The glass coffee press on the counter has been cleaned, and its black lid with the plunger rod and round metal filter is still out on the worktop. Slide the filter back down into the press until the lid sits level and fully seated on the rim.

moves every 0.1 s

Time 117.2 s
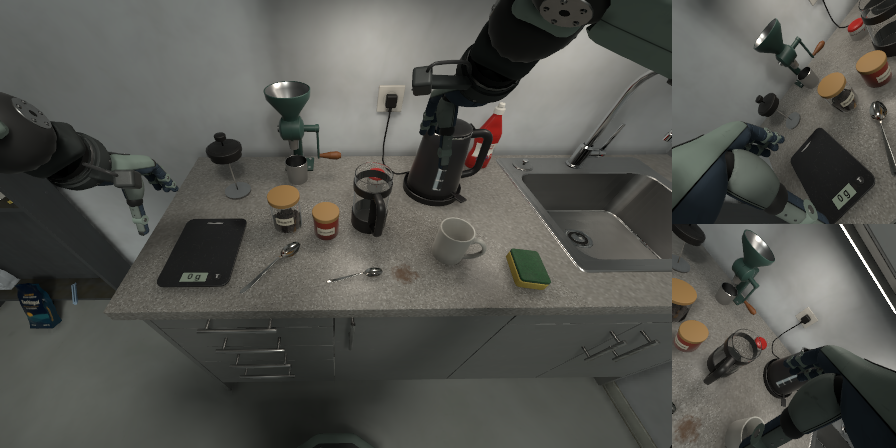C547 R539554343500600501498499600081t513490603i518589604m503590605r489590602e580515267 L429573329500600501502501400080t513510603i518411604m503411605r489410602e391532251

R501499499 L501499499
Lm500501500
Li498500500m500516499r500509501
R501500498 Li497500500m500537488r500536496
Li496500500m501547468r502554473
Li497500500m502536463r502545457
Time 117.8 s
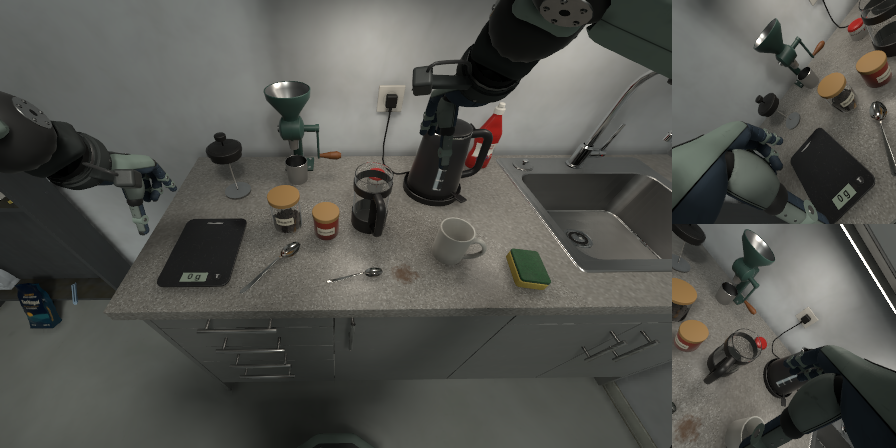C547 R539554343500600500499500600081t513490603i518589604m503590605r489590602e580515267 L430573329500600500502500400065t513510603i514411604m504454585r490456589e392532251

Lm502517472r502522461
Li499500500
Lm500502494
Lm500500496r500499496
L499499503501498498500t500497501i500503501
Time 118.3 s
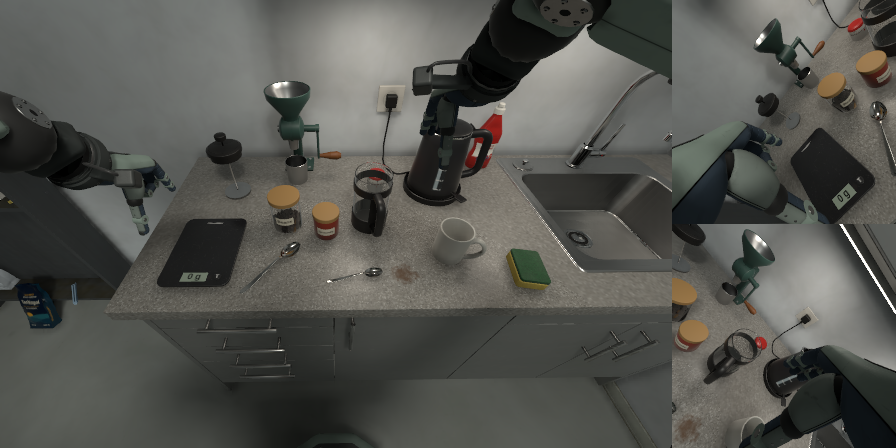C547 R539554343500600500499500600081t513490603i518589604m503590605r489590602e580515267 L430573329500600501502501400060t513511603i513411604m505464563r491467557e392532251

L496500511503496496500t500493501i500507501
L492500521505493492500t500490501i500510501
L488500529506490489500t500491502i500508502r500500499
L485500538508487485500t500477501i500522501m500500498r500500497
L483499546511485482500t500499500i500501500m499500500r501500500
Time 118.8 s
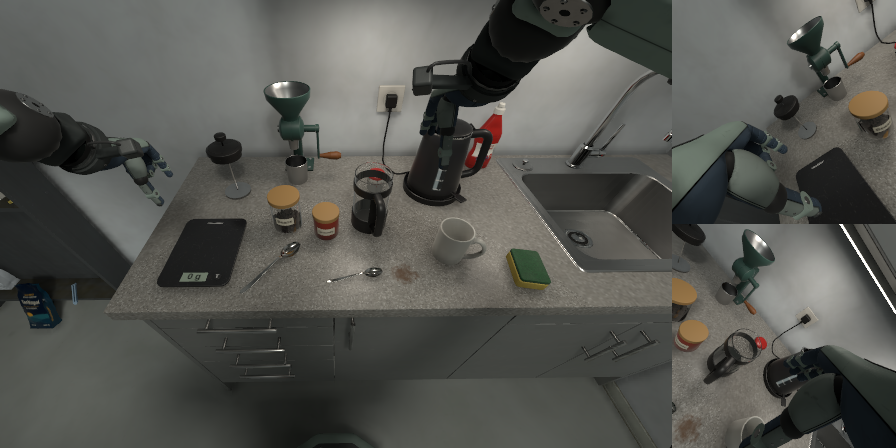C547 R539554343500600500499500600081t513490603i518589604m503590605r489590602e580515267 L424573346520597513521509403033t513492606i513430607m505463562r491466554e390536255

L481500551512483480500t500495500i500506500m500500499r501500500
L480500553512482480500t501481497i501518497m500500498r500500499
L481500552512482480500t500506499i500494499m500500501r500500501
L482500552513482480500
L482501552513482480500m500500502
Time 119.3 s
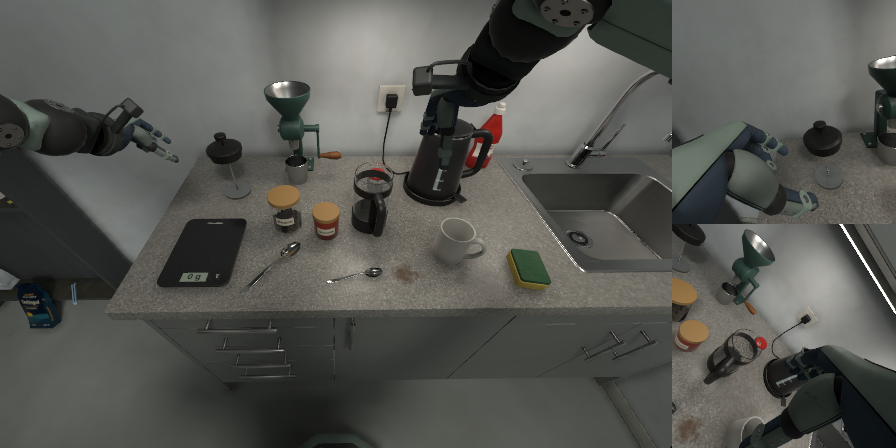C547 R539554342500600501499499600081t513490603i518589604m503590605r489590602e580515267 L414573376544578544556514418039t513496605i513425606m505463562r492466556e390543265

L483502552512482480500e510518531
L488507550512483480500
R501500499 L494514546512484481500
L499518539511485484500
L503518530509488487500
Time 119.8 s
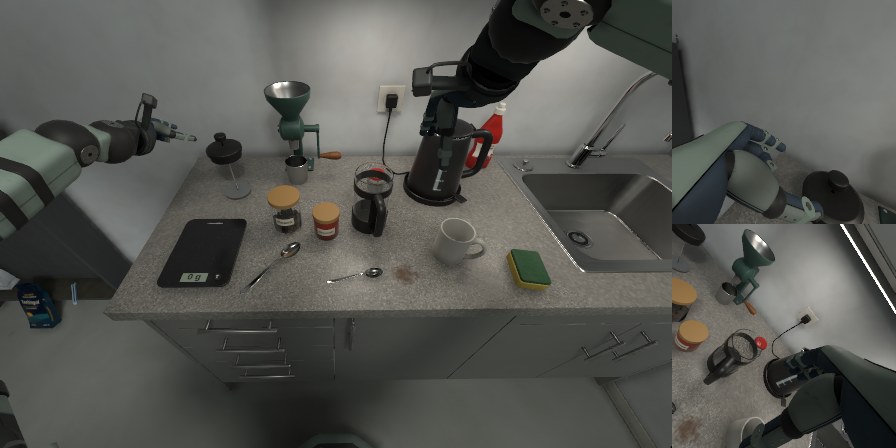C547 R539554342500600500499500600081t513490603i518589604m503590605r489590602e580515266 L409580401549551571580505441045t513500605i513422605m505463562r492466556e397553280

L506517521506491490500
L507515513504494493500
L506510507503497497500
hold
hold
